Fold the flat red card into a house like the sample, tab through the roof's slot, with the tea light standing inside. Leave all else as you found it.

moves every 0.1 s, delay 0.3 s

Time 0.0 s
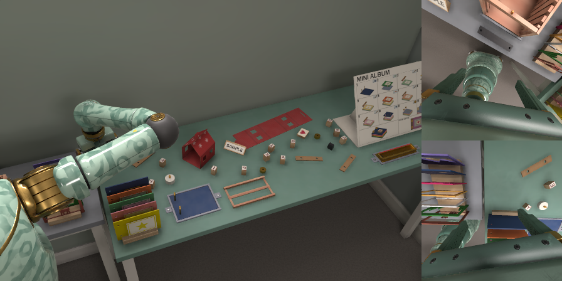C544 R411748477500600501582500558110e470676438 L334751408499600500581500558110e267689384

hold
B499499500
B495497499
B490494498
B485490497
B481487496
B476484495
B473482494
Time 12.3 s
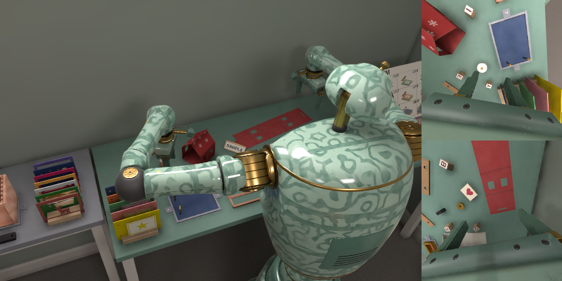C544 R608762580501600500448500586110e657720529 L467760483507600498485499401056e452700413

Re507505507 L500506499e500503498
Le500500498
hold
hold
hold
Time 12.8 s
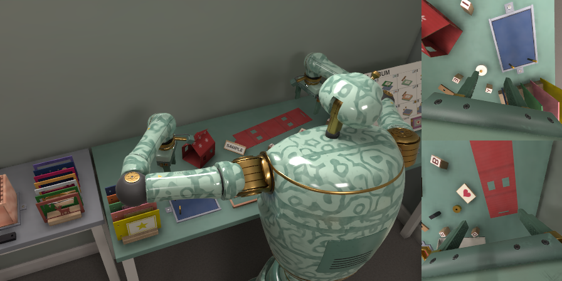C544 R608768580501600500448500586110e661726532 L467767483507600499485500401056e451705413

hold
R500509506 L497509509500497500500
R498517512 L493518517500494501500
R497521515 L492521519499494501500
R497520515500500501500 L494517516500495500500e499525513
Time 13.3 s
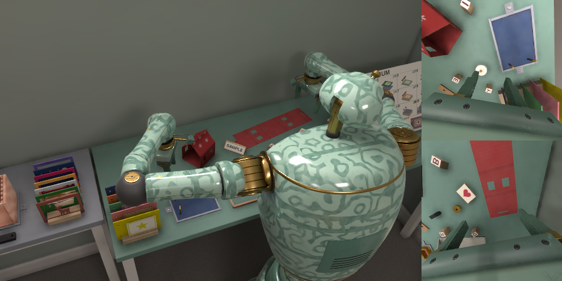C544 R608769580500600500448500586110e661726532 L467767483507600499485500401056e451704412

R498517512 L497508508
R499513510 L500502502500499501500
R499506506 L500499500
L500500499500500500500
hold
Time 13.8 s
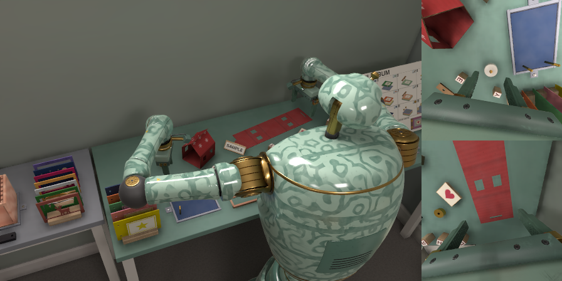C544 R607780588500600499448501586110e652731533 L464775491507600499494500400056e451717420

hold
R500510500 L500510500
R500520500501500499500 L500519500
R500522500 L501522500
R501518500 L501521500
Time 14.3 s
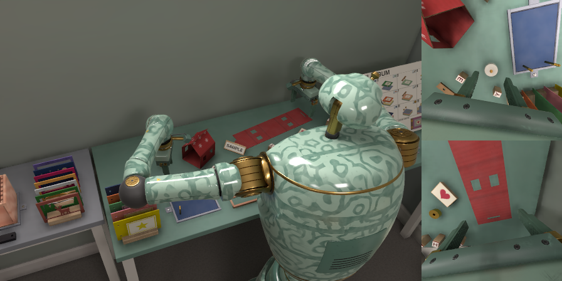C544 R607781589500600500449500586110e652731533 L464776491507600499494500400056e451717420

R501514500 L501518500501500500500
R500509500 L500515500
R500504499 L500511500
R500501499 L500508499
L500504499
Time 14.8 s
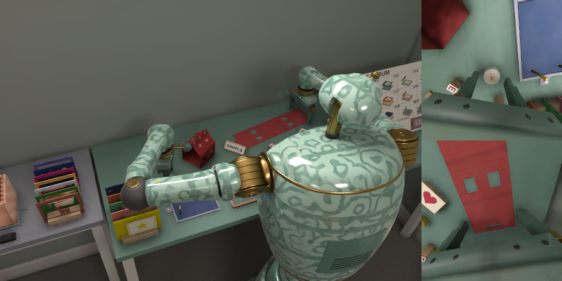C544 R607791589501600500448500586110e650736531 L464787491507600500494500400056e451721421

hold
hold
R500500500500500500497 L501500500500500500497
hold
L500499500500500500497
R500500500500500500497 L500499500
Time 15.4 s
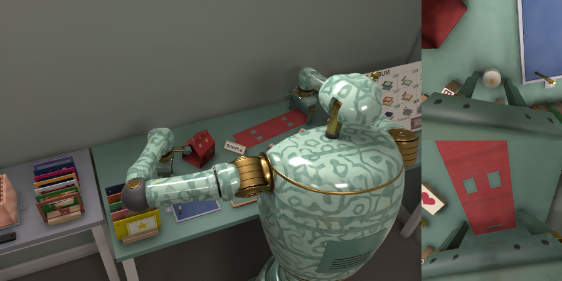C544 R607792589500600501449500586110e650737531 L464790491507600500494500400056e451722421

L500499500500500500497
R501500499500500500497
L500500499500500500497
R500500500500500500497
R500500500 L500500500500500500497
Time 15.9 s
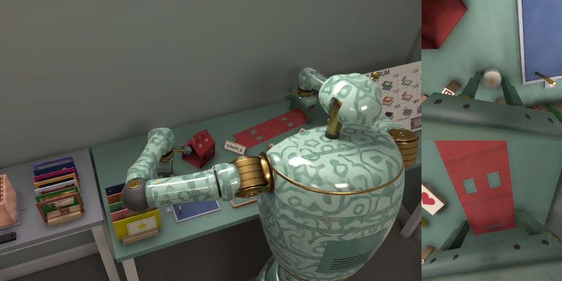C544 R607792589500600501449500586104e650737531 L464790491507600500494500400047e451722421

hold
L501499500500500500497
hold
L500499499500500500497
hold
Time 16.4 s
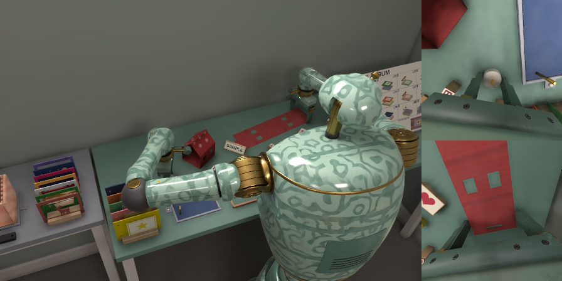C544 R607792589500600501449500586099e650737531 L464790491507600500494500400041e451723421

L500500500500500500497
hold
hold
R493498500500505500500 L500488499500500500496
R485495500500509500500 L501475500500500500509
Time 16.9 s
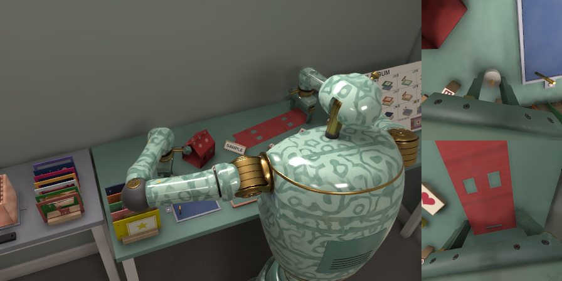C544 R607792589500600501449500586099e650737531 L464790491507600500494500400035e451722421

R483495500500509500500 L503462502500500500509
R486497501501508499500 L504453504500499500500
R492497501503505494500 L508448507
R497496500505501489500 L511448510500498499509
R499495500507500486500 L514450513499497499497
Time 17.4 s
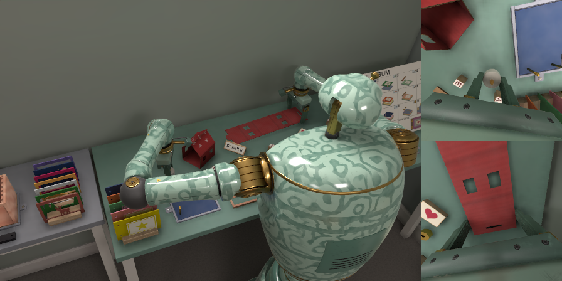C544 R600790589501600501460500592100e644735532 L465775492507600500495501400036e451718421

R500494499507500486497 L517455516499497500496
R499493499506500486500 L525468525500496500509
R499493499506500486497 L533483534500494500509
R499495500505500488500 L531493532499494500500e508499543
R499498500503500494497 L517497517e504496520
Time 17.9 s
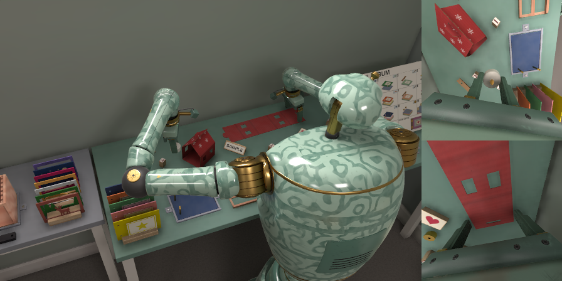C544 R599788589523597510461499592095e638733532 L472751499507600501500501400034e450719431

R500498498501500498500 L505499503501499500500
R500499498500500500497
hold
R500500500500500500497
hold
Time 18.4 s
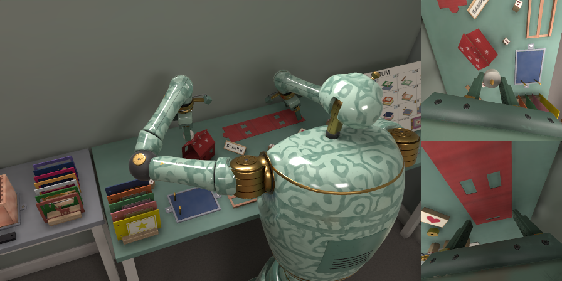C544 R599787589536592515462500592086e632732531 L482749510507600501506500400035e453719447

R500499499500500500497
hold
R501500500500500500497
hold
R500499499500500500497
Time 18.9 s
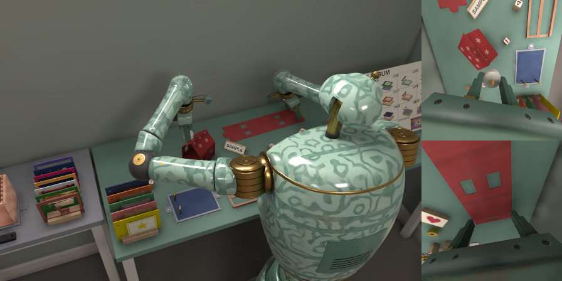C544 R599787589536592515462500592080e632732531 L482749510507600501506500400035e453719447

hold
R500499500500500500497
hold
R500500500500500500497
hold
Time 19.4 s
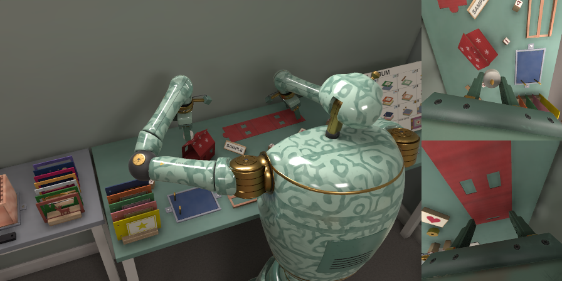C544 R599787589536592515462500592071e632732531 L482749510507600501506500400035e453719447

R500498499500500501540 L500499499
R501489499498500505540 L495499494500501500500
R502479500495500511533 L493499491
R503482500493500516500 L508499506500498500500
R503492500492500519500 L527500527500495500500
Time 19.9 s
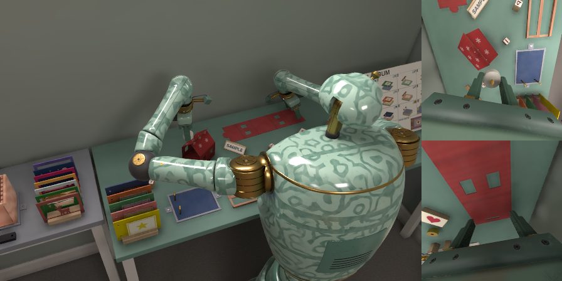C544 R599786589535593515462500592093e632732532 L481749509507600501506500400035e453719447

R503500501492500518500 L537500539499493500500
R502501501493500515500 L539499539500493500500
R501500499496500509500 L538498537501493500500
R500499499 L538499537501492500500e526502543
L539499539501492500500e530502543
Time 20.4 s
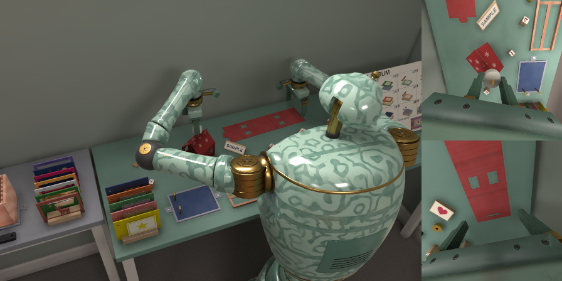C544 R600780590505600502462500592110e643730533 L492749520507600500513499401035e456720457

L538500539501492500500e533500540
L538499538501492500500e535498537
L538501537501493500500e538499535
L535512534501493500500e537508528
L530525530501494500500
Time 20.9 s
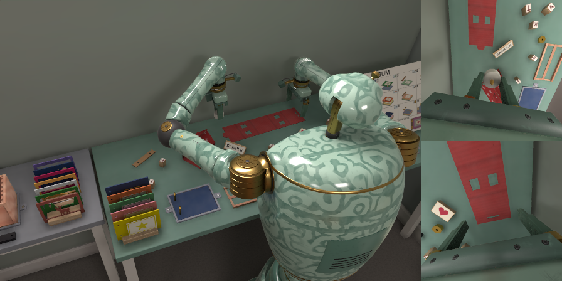C544 R600780590500600500462500592110e645731533 L512749541506600501527499404035e471719481

L521536521501496499500
L513540514501497499500
L509537509501498500500
L507530506501498500500
L504517503
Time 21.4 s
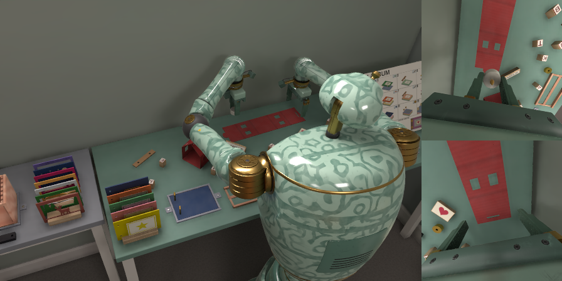C544 R600780590500600500462500592110e645731533 L528761557506600502537499407035e490724495

L501505501
hold
hold
hold
hold
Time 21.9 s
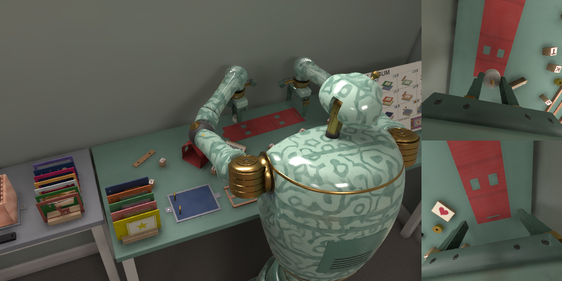C544 R600780590500600500462500592110e645731533 L530771560507600503539500408035e495732495

hold
L499499499
R500500499
L500499499
R500499499
hold
R500504500
R500514500500499500500
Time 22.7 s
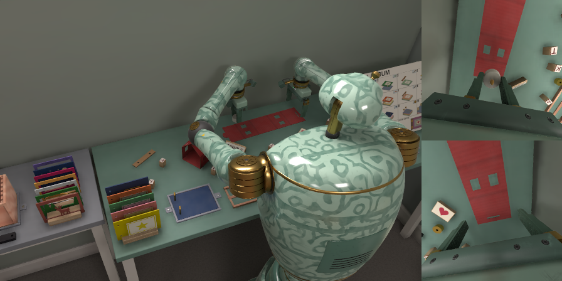C544 R600781590500600500462500592110e645731533 L530771559507600503539500408035e495732495

R499521499
R500520499
R500516499500500500500
R500512499 L500499499
R500508499
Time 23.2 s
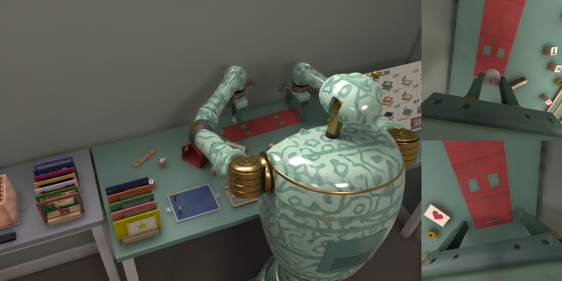C544 R600787590500600500461500592110e644733532 L530771559506600503539500408035e495732495

hold
hold
hold
R500500500500500500497
hold
hold
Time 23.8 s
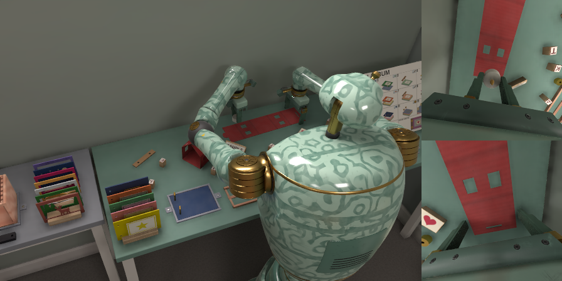C544 R600792589500600500461500592110e643736531 L530771559507600503539500408035e495732495

R500500499500500500497
hold
R500500499500500500497
hold
R500500499500500500497
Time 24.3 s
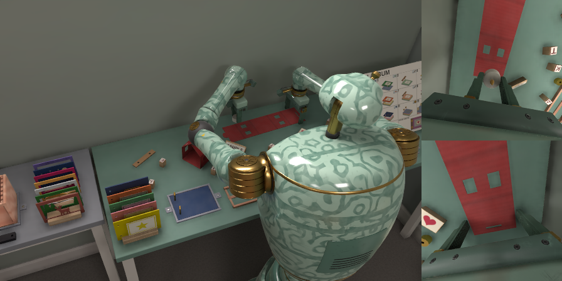C544 R600792590500600500461500592104e643736531 L530771559507600503539500408035e495732495

hold
hold
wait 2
R500496500502500494500
R500492500505500488500
R499491500507500485500
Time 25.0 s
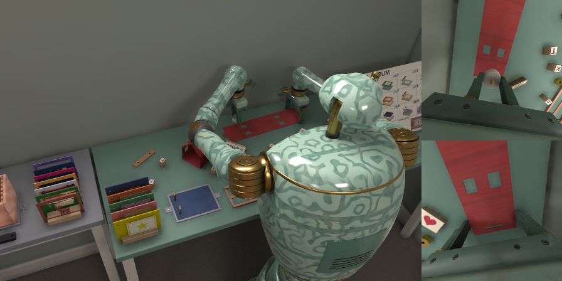C544 R600792589500600500461500592099e643736531 L530771559507600503539500408035e495732495

R499492500507500485500
R499493500506500486500
R499493499506500486500
R498494498506500486500
R497494498506500486500
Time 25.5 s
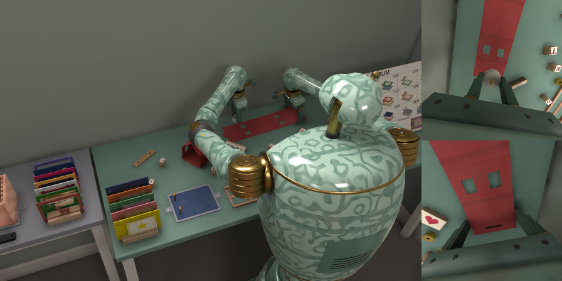C544 R599789590520598509461500592099e637734532 L530771559506600503539500408035e495732495

R498494499507500485500
R497494499507500485500
R497494498506500486500
R497494498506500486500
R497495498506500487500
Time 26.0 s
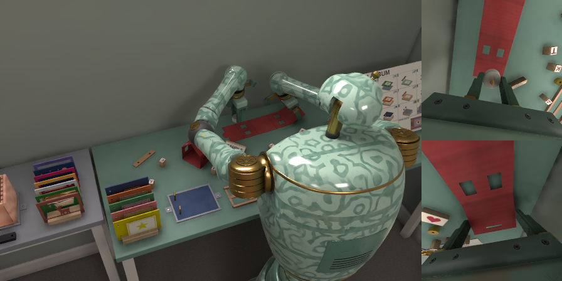C544 R599786589545587519461500592099e627732530 L530771559506600503539500408035e495732495

R497496498505499490500
R498497499503499493500
R499498499502500496500
R502501500498500505500
R504505501494500514500
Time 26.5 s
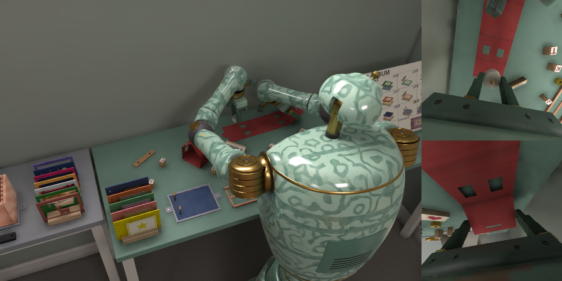C544 R597783588566570528461500592099e613732525 L530771559507600503539500408035e495732495

R506506502492500518500
R505506501492500519500
R504506501492500519500e531498509
R503506501492500517500e525498506
R502503500495500510500
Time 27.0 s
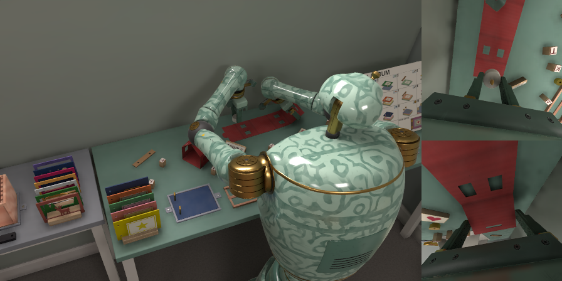C544 R598785589551583522461500592099e626732530 L530771559507600503539500408035e495732495

hold
R500499499500500501500
hold
hold
R500491499500503501511 L513501505
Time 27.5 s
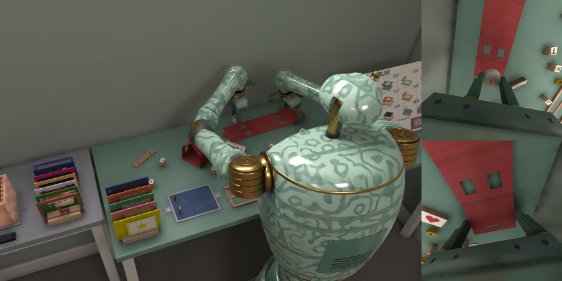C544 R599787589534593514461500592099e632732531 L530771559507600503539500408035e495732495

R500483498501508502500 L526503511
R504481497503515505500 L535505515
R508484495503522508500 L539506517500499500500
R509488495504525510500 L540506518
R509491495504526510500 L539508518
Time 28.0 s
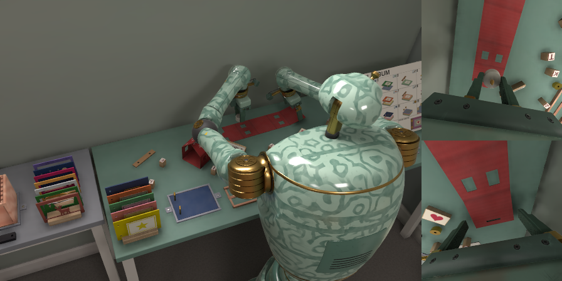C544 R599783589532594513466499594110e633731532 L535772562507600502539500408035e500732497

R509493495503526509500 L535515515
R509494495503527510500 L529521512501499500500
R509494495504527510500 L517525508
R509494496504526510500 L507525504
R508495496504526510500 L502520501
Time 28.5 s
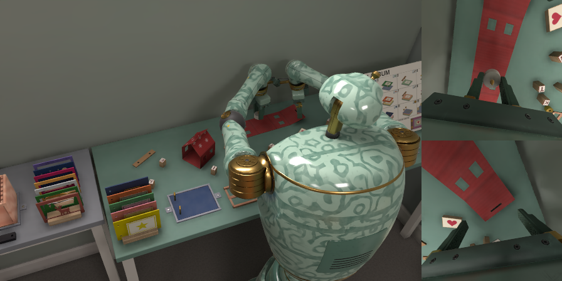C544 R604777587521598507512490599110e645729533 L556778571506600501540499408035e524728504

R509495496504526510500 L500514500501500500500
R510495496503526510500 L500507500
R509495497503526509500
R508494497503524509500 L500499499
R508495498503522508500
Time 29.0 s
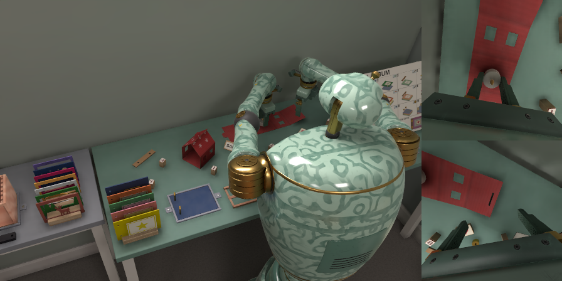C544 R608774585506599509561490579110e659729532 L560789574506600502540500408035e535728504

R507496498503518506500
R505497498502513505500
R503498499501508503500
hold
hold
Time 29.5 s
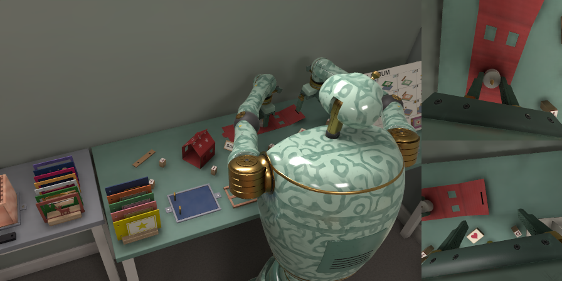C544 R613772584495599515589498545110e670729529 L561790574506600503540500408035e535729503

R499499499500499500460 L500499500500500500540
R500499499500499500460 L500499499500500500540
R500499499500500500464 L500499499500500500540
L500500499500500500540
L500500500500500500535
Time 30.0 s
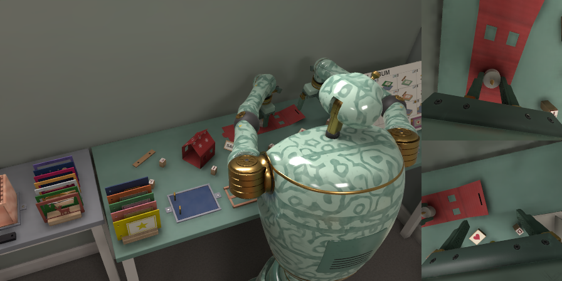C544 R614772583494599516592500539088e671729529 L560790574506600503540500408035e535728503

hold
hold
hold
L500497499
L500490499
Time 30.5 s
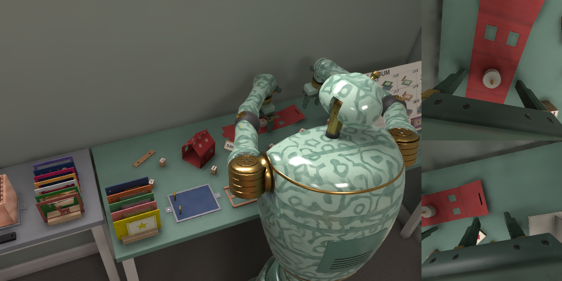C544 R614771583494599516592500539052e671729529 L560790574506600502540500408110e535728503

L499482499
L491474496500500501500
L482471492
L469482486499500501500
L460496482499500502500
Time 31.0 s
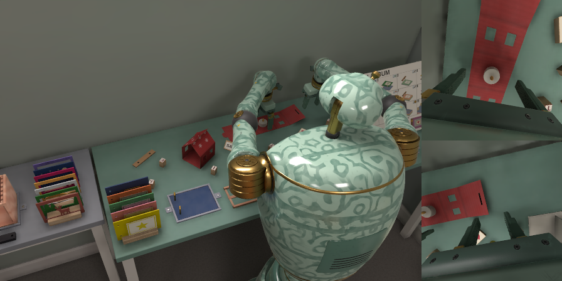C544 R614771583494599516592500539052e671729529 L560785573506600503540500408110e533728504

L456504481499500502500
L457505481498500502500
L461504482498500502500
L465503483498500502500
L471503486
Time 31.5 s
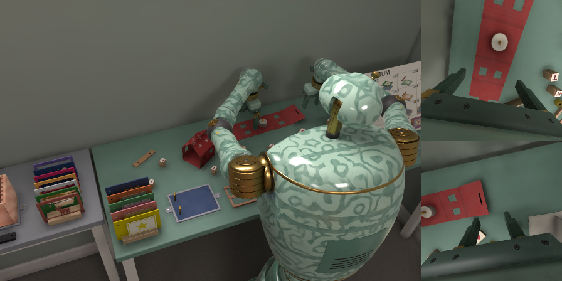C544 R614771583494599516592500539052e671729529 L541779565503600502540501409110e511734500

L478503490499500501500
L488501494
hold
hold
L500499500
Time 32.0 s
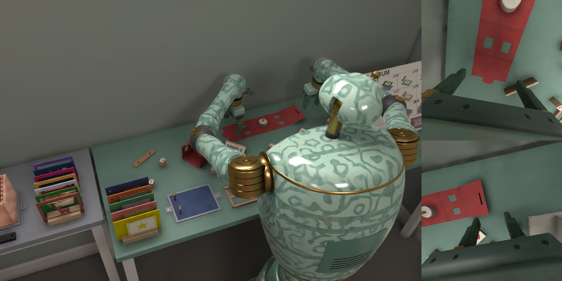C544 R614771583494599516592500539052e671729529 L525781558500600500540500409110e496738493

L499501500
L499510500500501501500
L499520501
L499523501
L499520500
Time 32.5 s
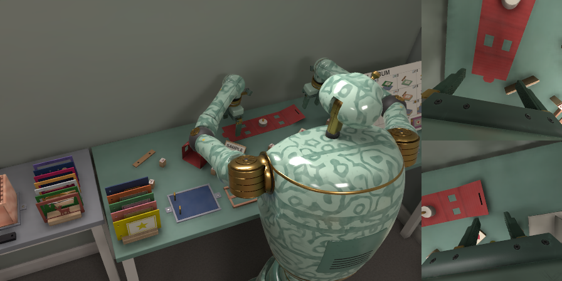C544 R614771583494599516592500539052e671729529 L525783558500600500540500408110e496739493

L500515499
L500509500
L500505500
hold
hold
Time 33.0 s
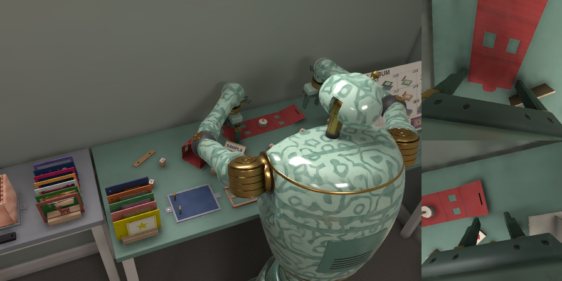C544 R614771583494599516592500539052e671729529 L524792558499600500540500408109e498743492

L500503499500501499500
hold
hold
L500503499500500500497
hold
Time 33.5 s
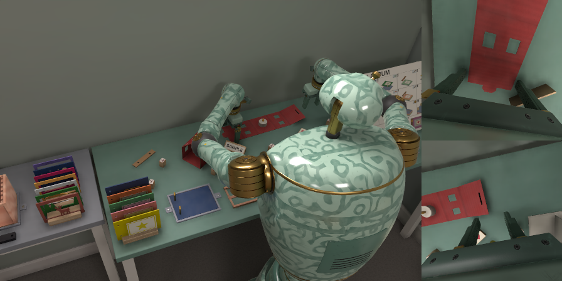C544 R614771583494599516592500539052e671729529 L524792558499600501539501408110e498743492

L500503500500500500497
hold
L500503499500500500497
hold
L500503499500500500497
